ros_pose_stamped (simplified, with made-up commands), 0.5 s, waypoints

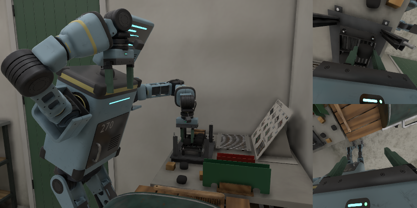R 325 -266 442, 0 0 -100, 0 -100 0, 110. L 386 269 102, 1 1 -100, -99 -14 -1, 41. Base. Camera 772 -968 532, -41 90 -18, 91 41 -2
right_pose: {position: {x: 0.3252, y: -0.2664, z: 0.4416}, orientation: {x: -1.000, y: 0.000, z: -0.002, w: 0.000}}
right_gripper: {position: 0.1100}
left_pose: {position: {x: 0.3855, y: 0.2692, z: 0.1025}, orientation: {x: -0.756, y: 0.654, z: -0.001, w: 0.004}}
left_gripper: {position: 0.0407}
base: {forward: 0.0000, left: 0.0000, turn_left: 0.000}

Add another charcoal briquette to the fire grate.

left_pose: {position: {x: 0.3855, y: 0.2692, z: 0.0882}, orientation: {x: -0.756, y: 0.654, z: -0.001, w: 0.004}}
left_gripper: {position: 0.0385}
